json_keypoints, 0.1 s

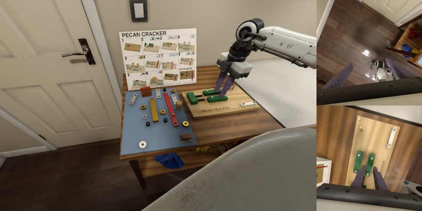R 381 -516 73, 1 0 -100, -97 24 -1, 31. L 347 349 190, 0 0 -100, 33 -94 0, 128. Base. Head -29 46. Camera 140 -40 439, 61 -34 -72, -49 -87 0
{"right": {"points": [380.0, -516.3, 192.9, 405.3, -522.2, 73.1, 356.1, -510.2, 72.8]}, "left": {"points": [346.0, 349.6, 310.2, 371.3, 279.6, 190.5, 321.8, 419.1, 190.0]}, "base": [0.0, 0.0, 0.000], "head": [-0.515, 0.801]}

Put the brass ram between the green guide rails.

{"right": {"points": [396.0, -483.7, 206.9, 423.1, -485.1, 86.9, 369.5, -482.7, 86.8]}, "left": {"points": [346.1, 349.9, 309.9, 371.3, 279.9, 190.2, 321.9, 419.3, 189.6]}}
